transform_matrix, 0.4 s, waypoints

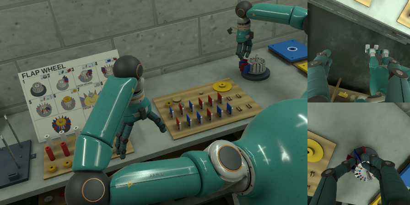R 581 -429 103, 3 -9 -100, 22 -97 10, 13, tips 0 -16 145, 12 14 147, -12 14 147. L 311 319 208, 0 0 -100, 0 -100 0, 126, tips 0 75 145, 12 -74 147, -12 -74 147. Base. Camera -270 594 777, 71 -41 -57, -57 -81 -13
right matrix: 0.975 0.218 0.032 0.581 0.220 -0.971 -0.091 -0.429 0.011 0.095 -0.995 0.103; gripper: 0.013; thumb: 0.000 -0.016 0.145; index: 0.012 0.014 0.147; middle: -0.012 0.014 0.147
left matrix: 1.000 0.001 0.000 0.311 0.001 -1.000 -0.001 0.319 0.000 0.001 -1.000 0.208; gripper: 0.126; thumb: 0.000 0.075 0.145; index: 0.012 -0.074 0.147; middle: -0.012 -0.074 0.147
base: 0.000 0.000 0.000

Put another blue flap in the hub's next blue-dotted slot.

right matrix: 1.000 -0.011 0.007 0.505 -0.010 -0.997 -0.080 -0.306 0.008 0.080 -0.997 0.107; gripper: 0.017; thumb: 0.000 -0.018 0.145; index: 0.012 0.017 0.147; middle: -0.012 0.017 0.147
left matrix: 1.000 0.001 0.001 0.311 0.001 -1.000 -0.001 0.319 0.001 0.001 -1.000 0.208
